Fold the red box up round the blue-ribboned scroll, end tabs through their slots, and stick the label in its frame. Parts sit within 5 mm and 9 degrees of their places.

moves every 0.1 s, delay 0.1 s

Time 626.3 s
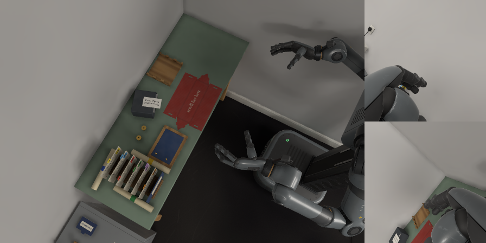C573 R604788414413516453457526587096t517487622i529606624m506607625r482607621e733809384 L542759315457517589590500543096t517513622i529394624m506393625r482393621e652797246

hold
B500500503
B500500512
B500500526
L500500499 B500500540
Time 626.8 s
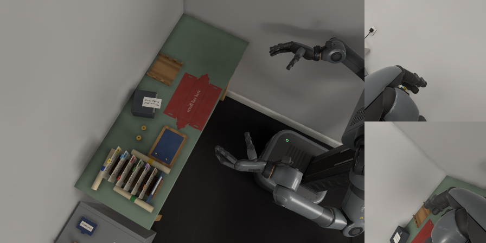C573 R602788412414516451455526586096t517487622i529606623m506607625r482607621e732809385 L543759312455517588589500545096t517513622i529394624m506393625r482393621e653797246

R499500498 L500500498 B500500550
B500500558
L501500499 B500500565
L501500499 B500500571
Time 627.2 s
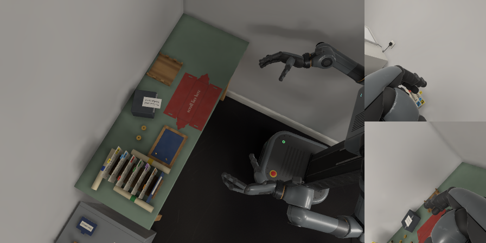C573 R588788394425516436440526576096t517487622i529606623m506607625r482607621e721809392 L549759285440517578579500561096t517513622i529394624m506393625r482393621e670797240

B500500575
B500500577
B500500576
B500500574
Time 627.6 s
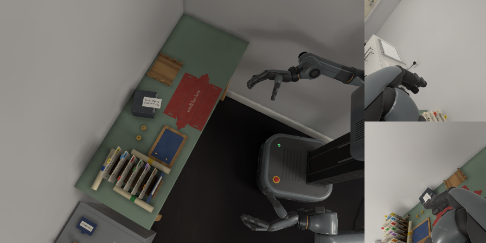C573 R577788369442516420425526560096t517487622i529606623m506607625r482607621e706809397 L563759253424517562563500577096t517513622i529394624m506393625r482393621e692797238

B500500569
B500500562
B500500553
B500500543
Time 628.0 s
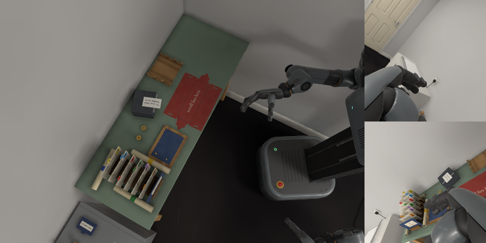C573 R572788346458516411414526545096t517487622i529606623m506607625r482607621e693809398 L581759230413517546547500588096t517513622i529394623m506393625r482393621e710797240

L499500501 B500500532
R500500501 B500500519
B501500507
R500500502 L499500502 B506500500
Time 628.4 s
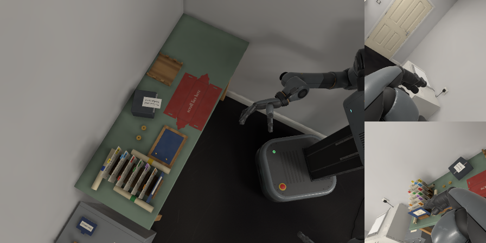C573 R571788338464516408411526539096t517487622i529606623m506607625r482607621e688809398 L588759223410517540541500591096t517513622i529394623m506393625r482393621e716797241

B516500499
L497500500 B528500499
B539500500
B548500500
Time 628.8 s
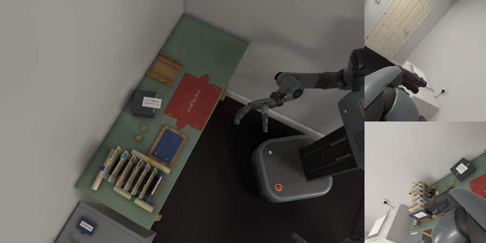C573 R560788337464516408412525539096t517487622i529606623m506607625r482607621e677808397 L577759222410517541541500591096t517513622i529394623m506393625r482393621e704797239

B556500500
B561500500
B563500500
B564500500
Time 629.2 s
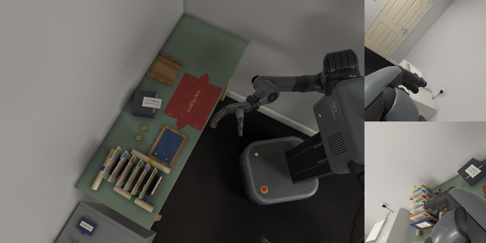C573 R534788333464516408412526539096t517487622i529606623m506607625r482607621e652808393 L550759218410517541541500591096t517513622i529394623m506393625r482393621e678797236

B563500500
B558500500
B552500500
B545500500
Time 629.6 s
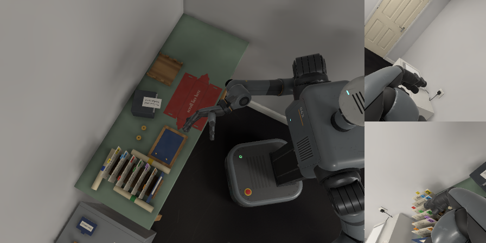C573 R507788329464516408412526539096t517487622i529606623m506607625r482607621e626809390 L524760214410517541541499591096t517513622i529394623m506393625r482393621e652797232

B536500500
B525500500
B513500500
B503500497
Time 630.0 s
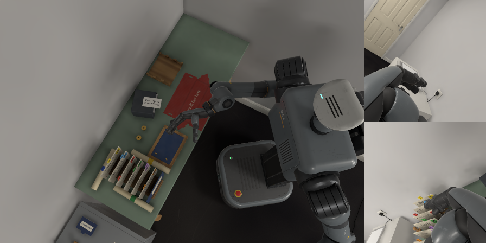C573 R496789328464516408412526539096t517487622i529606623m506607625r482607621e615809388 L512760212410517541541499591096t517513622i529394623m506393625r482393621e642797230

B499500491
B499500481
B500500471
R497501501 L496501501 B500500461
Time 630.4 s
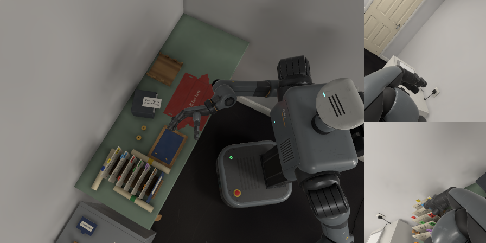C573 R498788334459516410414525543096t517487622i529606623m506607625r482607621e618808388 L508759218412517545546500589096t517513622i529394623m506393625r482393621e637797229

B500500453
L500500502 B500500445
R502499501 B500500439
B500500433
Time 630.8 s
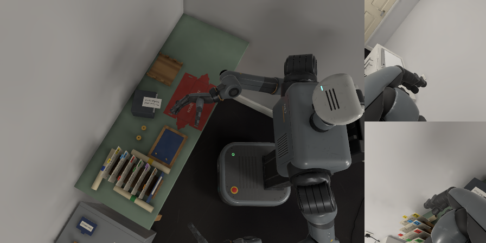C573 R501788353445516418422525557096t517487622i529606623m506607625r482607621e629808387 L493759237421517559559500580096t517513622i529394623m506393625r482393621e621798227

L499500500 B500500429
B500500424
B500500421
R501500501 B500500419
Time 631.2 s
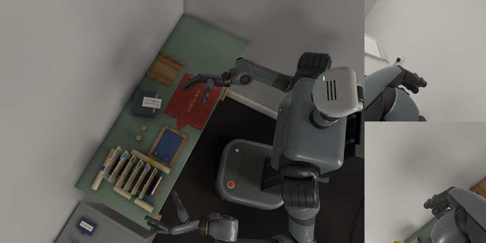C573 R510788375430516430434526571096t517487622i529606623m506607625r482607621e640808384 L478759263434517573574500567096t517513622i529394623m506393625r482393621e606798228

L501499501 B500500420
B500500420
B500500422
B500500426
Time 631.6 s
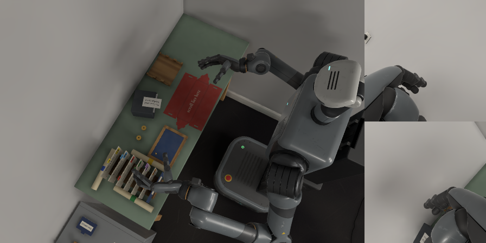C573 R529788402414516451456526586096t517487622i529606623m506607625r482607621e658808374 L468759303456517588590500545096t517513622i529394623m506393625r482393621e578798235

B500500430
B500500436
L500500499 B500500442
B500500450
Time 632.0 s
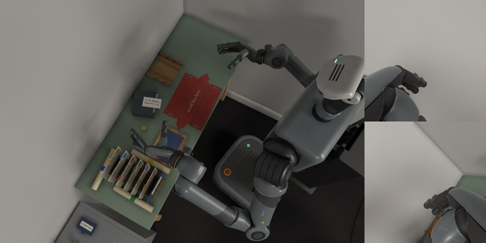C573 R545788417407516468472526593096t517487622i529606623m506607625r482607621e666808367 L468759330473517595596500528096t517513622i529394623m506393625r482393621e566798242

R499500499 B500500458
L500500499 B500500467
B500500476
L500500499 B500500486
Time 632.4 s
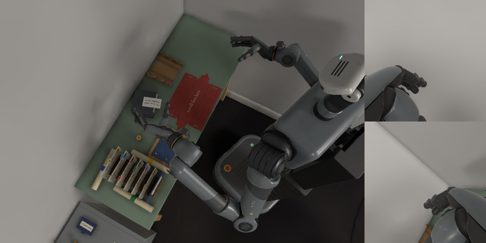C573 R557788425403516479484526595096t517487622i529606623m506607625r482607621e672808360 L470759348484517597599500516096t517513622i529394623m506393625r482393621e556798250

R499500499 L500500498
hold
hold
hold
